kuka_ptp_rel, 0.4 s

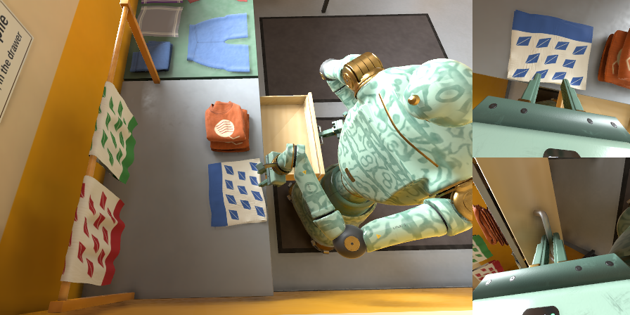R joints -11 45 -97 108 -19 -134 91, 62 -270 720, 76 -32 -56, -52 21 -83, 10. L joints 79 -2 -82 90 81 -107 101, 479 -117 940, 40 -15 -90, -37 -93 -1, 40. Torso joints 313. Base. Camera 696 167 1896, -16 -38 -91, -92 39 -1

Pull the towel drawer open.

R: PTP_REL {A1 1.12, A2 0.75, A3 0.60, A4 0.23, A5 -0.10, A6 0.88, A7 -0.88}
R: GRIP(5.0)
L: PTP_REL {A1 -0.08, A2 -0.29, A3 0.07, A4 -0.83, A5 -0.14, A6 0.34, A7 -0.63}
SET_base({forward -0.5, left 0.1, turn_left -0.07})
